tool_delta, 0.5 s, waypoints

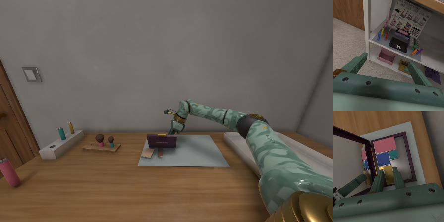R 14 359 566, -44 90 1, 2 0 100, 25. L -409 521 -195, -15 48 86, 98 -7 21, 110. Base. Head -46 19. Camera 1203, 0 32 95, 100 0 0

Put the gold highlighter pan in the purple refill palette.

R500499507500500500496 L500500500 B500500500
